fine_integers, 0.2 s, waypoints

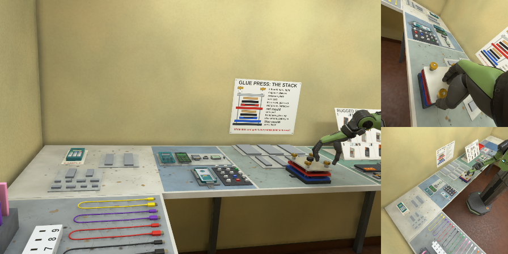R 303 -249 97, 1 0 -100, 98 -21 1, 50, tips 15 14 124, 21 79 126, 4 79 125, -12 80 122. Base. Camera 533 1052 478, 28 -93 -23, -95 -30 7
30346,-24876,9698,24330,19691,145,5030,1493,1397,12428,2094,7909,12555,377,7945,12510,-1247,8015,12165,0,0,0

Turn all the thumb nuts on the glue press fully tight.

30262,-24836,9195,22302,20985,-889,4980,1520,1418,12407,2091,7958,12483,364,7918,12508,-1247,7938,12144,11,-1,2
